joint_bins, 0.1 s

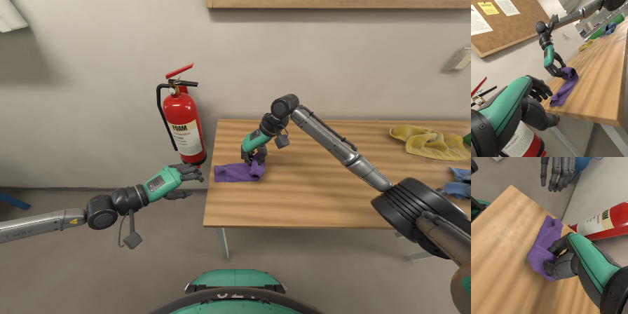R joints 54 29 -49 95 67 -90 -36, 476 -77 886, -2 -27 -96, 9 96 -27, 7, tips 16 41 123, 21 62 126, 4 64 125, -13 59 122, -27 60 109. L joints 75 84 -112 130 -102 -15 162, 382 130 885, 38 -47 -79, -51 61 -61, 44, tips 15 -18 124, 21 -77 125, 4 -76 125, -12 -77 121, -27 -78 109. Torso joints 266. Base. Head 0 43. Camera 126 0 1316, 66 0 -75, 0 -100 0

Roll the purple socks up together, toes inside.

131 124 125 124 126 124 129 0 128 128 128 128 128 128 128 128 128 128 128 128 128 128 128 128 128 128 128 128 128 128 118 128 128 128 128 128 128 128 128 128 128 128 128 128 128 128 128 128 128 128 128 128
